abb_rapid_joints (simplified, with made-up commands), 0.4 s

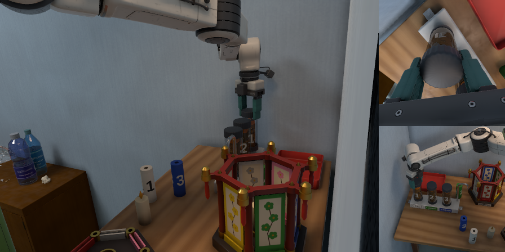R joints -42 78 -102 58 86 -73 -130, 610 596 186, 0 0 -100, 78 -62 0, 56. Torso joints 594. Base. Camera 701 -395 490, -29 90 -32, 96 28 -9
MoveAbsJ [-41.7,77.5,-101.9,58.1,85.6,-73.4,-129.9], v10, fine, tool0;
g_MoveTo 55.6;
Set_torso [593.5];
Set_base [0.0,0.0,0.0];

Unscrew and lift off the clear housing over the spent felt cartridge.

MoveAbsJ [-41.2,77.8,-101.7,58.8,85.7,-73.7,-129.8], v10, fine, tool0;
g_MoveTo 46.0;
